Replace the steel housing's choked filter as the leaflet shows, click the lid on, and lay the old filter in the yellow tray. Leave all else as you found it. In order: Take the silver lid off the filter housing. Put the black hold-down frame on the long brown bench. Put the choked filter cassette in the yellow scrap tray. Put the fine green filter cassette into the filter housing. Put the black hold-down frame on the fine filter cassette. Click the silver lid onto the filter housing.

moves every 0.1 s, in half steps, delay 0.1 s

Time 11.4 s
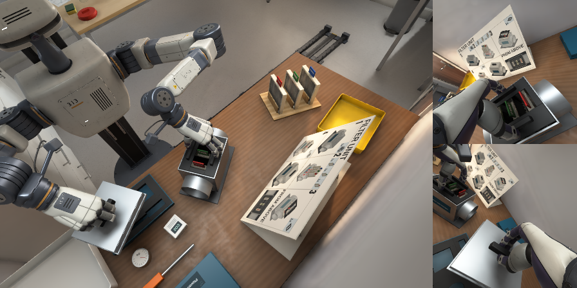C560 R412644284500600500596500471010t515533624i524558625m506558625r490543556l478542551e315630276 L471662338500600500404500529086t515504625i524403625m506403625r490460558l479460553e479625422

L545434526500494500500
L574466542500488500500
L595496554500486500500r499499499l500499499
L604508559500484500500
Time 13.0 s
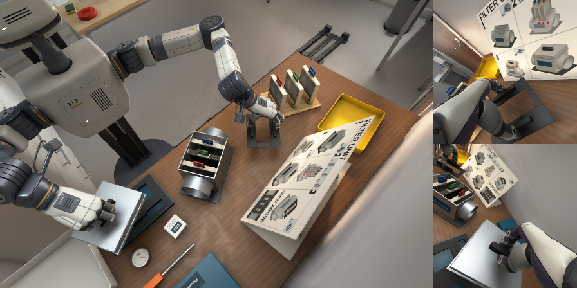C560 R412644284500600500596500471010t515533624i524558625m506558625r490543556l478542551e315630276 L524679368500600500400500503086t515504625i524403625m506403625r490457556l478459551e481635450

L498554499e501518504
L500524500e500506500
Le499500502
hold
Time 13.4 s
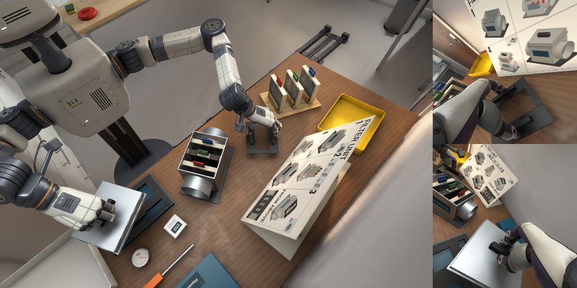C560 R412644284500600500596500471010t515533624i524558625m506558625r490543556l478542551e315630276 L524689368500600500400500503086t515504625i524403625m506403625r490457556l478459551e481638451

hold
L500516500500498500500
L500532500502496501500
L498540499
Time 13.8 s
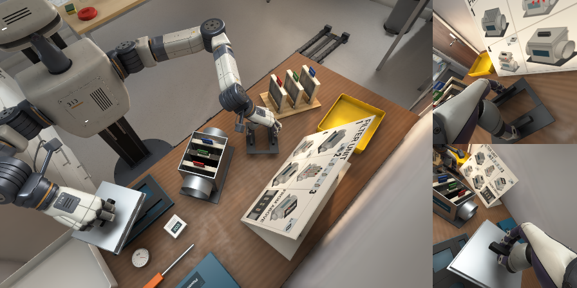C560 R412644284500600500596500471010t515533624i524558625m506558625r490543556l478542551e315630276 L524690367500600500400500502086t515504625i524403625m506403625r490457556l478459551e481638450

L498536499
L498530499
L500528500t501475501i499512501m500512500
L500518500t500492501i500504501m500504500
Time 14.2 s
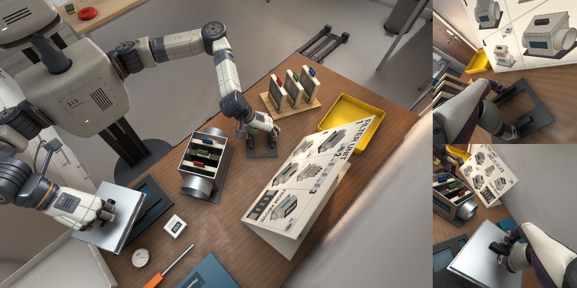C560 R412644284500600500596500471010t515533624i524558625m506558625r490543556l478542551e315630276 L523697367500600501400500501086t515504625i524403625m506403625r490457556l478459551e482641449

L500510500t500501500i500499500m500499500
Lt500503500i500497500m500497500
L499504502502500501500t500504500i500496500m500495500
Lt500506499i500496500m500492500r500500503l500500503
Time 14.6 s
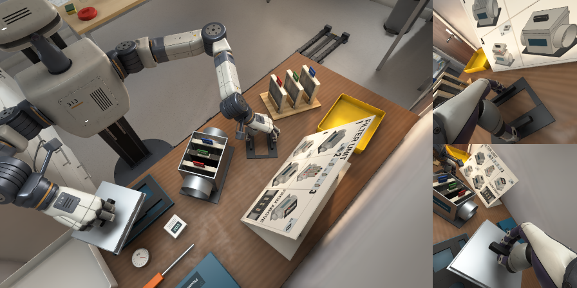C560 R412644284500600500596500471010t515533624i524558625m506558625r490543556l478542551e315630276 L524699367500600501400500501092t515507624i524400625m506400625r490457556l478459551e482642449

L500500500i500495499r500501504l500501503
Lm500497500r500502507l501502506
Lr500501504
L500488500r500500504l500500503
